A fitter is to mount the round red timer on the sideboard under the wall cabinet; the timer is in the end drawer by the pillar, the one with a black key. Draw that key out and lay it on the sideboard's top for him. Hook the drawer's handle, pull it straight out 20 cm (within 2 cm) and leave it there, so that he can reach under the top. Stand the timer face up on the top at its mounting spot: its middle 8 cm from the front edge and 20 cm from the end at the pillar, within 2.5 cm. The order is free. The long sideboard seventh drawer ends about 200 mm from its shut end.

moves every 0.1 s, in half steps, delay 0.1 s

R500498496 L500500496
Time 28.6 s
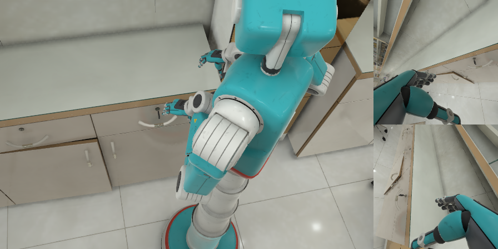C560 R537730435500600500416500554063t510492581i514569582m503570583r492570580l481569568e602696406 L514732395500600500584500446063t510508581i514431582m503430583r492430580l481431568e522707333

E510495
E536483
R502500498 L502498498 E568467
E595454
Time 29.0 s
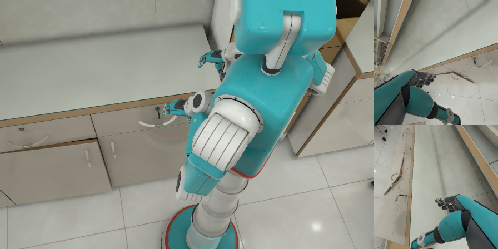C560 R537730435500600500416500554063t510492581i514569582m503570583r492570580l481569568e602696406 L513732395500600500584500446063t510508581i514431582m503430583r492430580l481431568e522707333

E604450
E593456
E563470
hold
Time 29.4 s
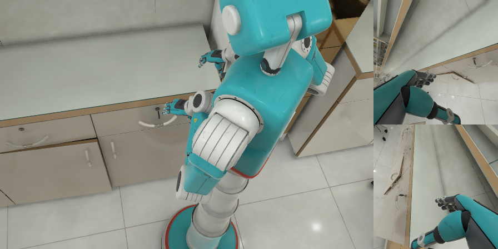C560 R537730435500600500416500554063t510492581i514569582m503570583r492570580l481569568e602696406 L514732395500600500584500446063t510508581i514431582m503430583r492430580l481431568e522707333

hold
hold
hold
hold
hold
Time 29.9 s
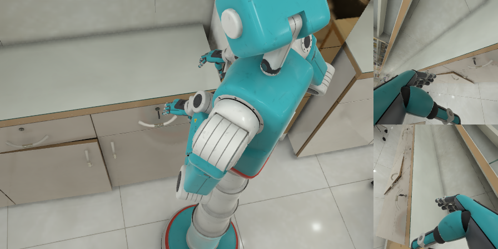C560 R538730435500600500416500554063t510492581i514569582m503570583r492570580l481569568e602696406 L514732395500600500584500446063t510508581i514431582m503430583r492430580l481431568e522707333

R491490495505494499500t500503501i500497501m500496500r500497500l500498501 L477490507507512504500
R480482495510488499500t500512501i500488501m500488500r500488500l500491504 L454480519514526508500
R466472494515482497500m500488500r500488500 L444476525518530508500
R458464492518478497500t500511500i500490500m500488500r500489500l500493503 L444476525518530508500
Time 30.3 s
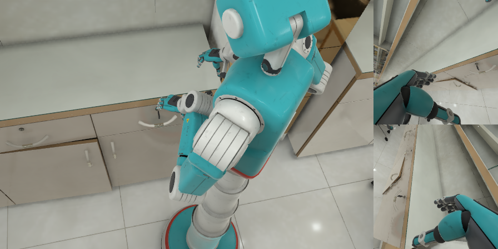C560 R535728435501600504413499549053t510499583i514562584m503562583r492563580l481563570e601697408 L507729398497600506577506437063t510508581i514431582m503430583r492430580l481431568e518707332

R454462492521474496500t500507499i500494499m500495500r500495500l501493501 L444476525517530507500
R456462493523474497500t500503500i500497500m500496500r500495500 L445476526517530507500
R457462491521474496500t500501500i500500499m500499500r500497500l500496500 L446478524517530510500
R457460491521474496500t501512498i500496499m500496499 L446478524517532510500
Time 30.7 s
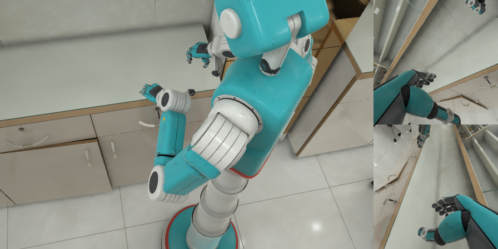C560 R525720434501598520405495531037t510507582i514554583m503554583r492554580l482555572e594699415 L495725405494598519561519423063t510508581i514431582m503430583r492430580l481431568e507703331

R456460493520474498500t500501500i500499500m500499500 L445476523518532508500
R456462493520474498500t501515497i500491499m500495499 L445476523518530508500
R456462493521474496500t500495500i500501500m500501500 L445476523517530507500
R457462494523474497500 L445478526516530509500
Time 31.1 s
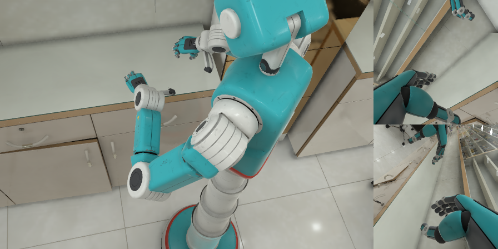C560 R515712434499594534401494512024t510517581i514549582m503551582r492553580l482554572e583700422 L483720411494594533540533415063t510508581i514431582m503430583r492430580l481431568e497697330

R458462492523474497500t499492501i500504501 L445476526517530510500
R460464493520476498500 L451476525517530507500
R469470493515482497500 L459482518513524505500e451438520
R478478494511486497500 L474486513510518503500e462442522
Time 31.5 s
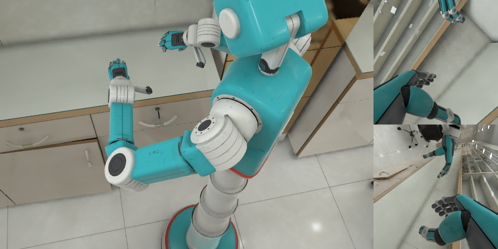C560 R506704433493588548400496493034t510509582i514553583m503553582r492553580l482554572e572699427 L472715417497590544519544412063t510508581i514431582m503430583r492430580l481431568e486687333

R484484495508488498500 L481488509508512502500e467442525
R486484496507490500500 L477490507506508506500e482464522
R486484496509490501500 L473488510506510506500e507510523
R481482496510488499500 L468482516510520506500
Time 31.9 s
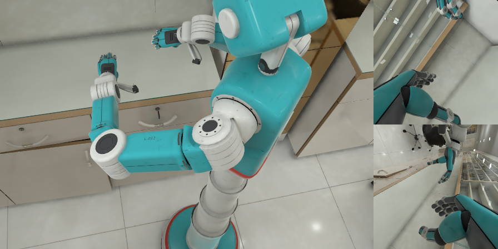C560 R502700433490585553401498485034t510509582i514553583m503553582r492553580l482554572e567697429 L465713419497587549510549413063t510508581i514431582m503430583r492430580l481431568e480677337

R481484496510488499500 L464478518516526505500
R490490497 L477484512512520503500
hold
hold
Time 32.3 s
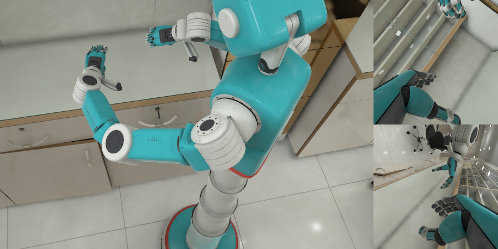C560 R498698432488582556402500478034t510509582i514553583m503553582r492553580l482554572e563696430 L459710423503583556497556417063t510508581i514431582m503430583r492430580l481431568e484682345

R504498498
L505498496
hold
R502498497
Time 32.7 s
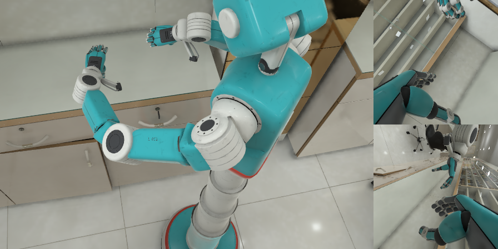C560 R498698432487582556402500478034t510509582i514553583m503553582r492553580l482554572e563696430 L459710423503583556496556417063t510508581i514431582m503430583r492430580l481431568e484682345

hold
L504498498502500501500
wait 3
L505498496
R501504498e496506500 L505502496e501506505
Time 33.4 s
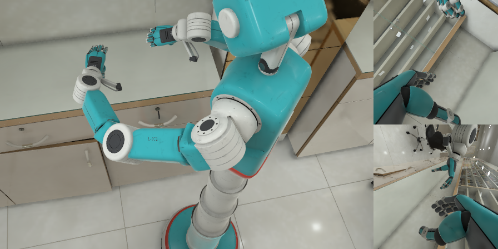C560 R498698432487582556402500478034t510509582i514553583m503553582r492553580l482554572e563696430 L459710423502583556496556417063t510508581i514431582m503430583r492430580l481431568e484683345

R502512497e496512502 L504510498e505518507
R504518498e496518502 L504518498e507526509
R503524499e496524502 L502524497e505532507
R501532498e496530502 L502530497e505538507
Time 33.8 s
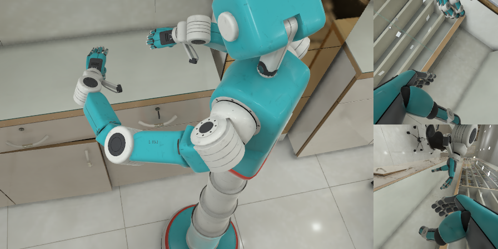C560 R498700432487582556402500478034t510509582i514553583m503553582r492553580l482554572e563698430 L459713423502583556496556417063t510508581i514431582m503430583r492430580l481431568e485686346

R502538497e495536504 L504536498e505544507
R502542497e498542503 L504542498e505548507
R504548498e500544500 L505546496e507550509
R503554499e504544498 L505552496e509550512
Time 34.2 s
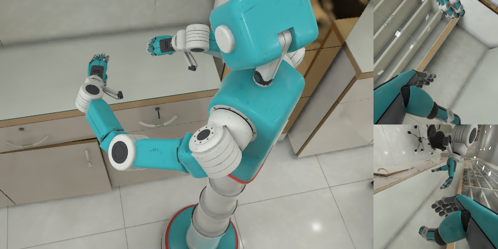C560 R498708432487582556402500478034t510509582i514553583m503553582r492553580l482554572e563706431 L459721423502583556496556417063t510508581i514431582m503430583r492430580l481431568e486696346

R501548498e500542500 L504546498e506546510
R502544497e496542502 L504542498e502544508
R502542497e496542502 L502540497e501544505
R501540498e496542502 L502540497e501544505
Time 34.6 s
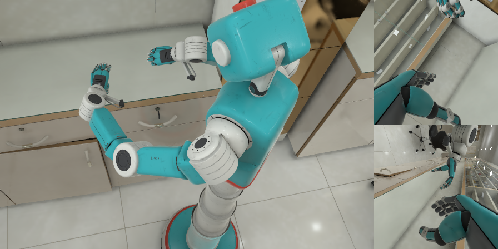C560 R498719432487582556402500478034t510509582i514553583m503553582r492553580l482554572e563715431 L459732423502583556496556417063t510508581i514431582m503430583r492430580l481431568e487706347

R501540498e496542502 L502540497e501544505
R503542499e496542502 L504540498e501544505
R504544498e496542502 L505542496e501544505
R502540497e495542501 L504540498e500544504
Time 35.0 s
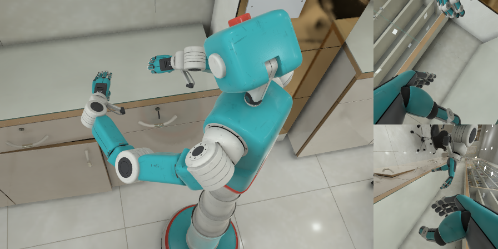C560 R498728432487582556402500478034t510509582i514553583m503553582r492553580l482554572e563725431 L459741423502583556496556417063t510508581i514431582m503430583r492430580l481431568e488716347

R501542498e495542501 L504540498e501544505
R501540498e495542501 L502540497e500544504
R502544497e496542502 L502542497e501544505
R502542497e496542502 L502540497e500544504
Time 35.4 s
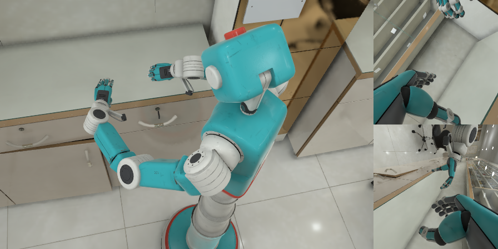C560 R498737432488582556402500478034t510509582i514553583m503553582r492553580l482554572e563734432 L459750423502583556496556417063t510508581i514431582m503430583r492430580l481431568e488726347

R503544499e497544501 L504542498e501544505
R503542499e496544500 L504542498e500544504
R502540497e495542501 L504540498e500544504
R502542497e496542502 L502542497e501544505
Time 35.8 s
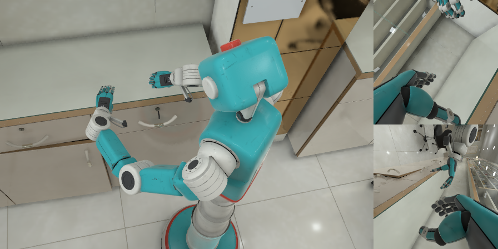C560 R499747432488582556402500478034t510509582i514553583m503553582r492553580l482554572e563743432 L459760423502583556496556417063t510508581i514431582m503430583r492430580l481431568e488736347

R501542498e496542502 L504542498e500544504
R501540498e495542501 L504540498e498544503
R501542498e496542502 L502540497e500544504
R501542498e496542502 L502540497e500544504
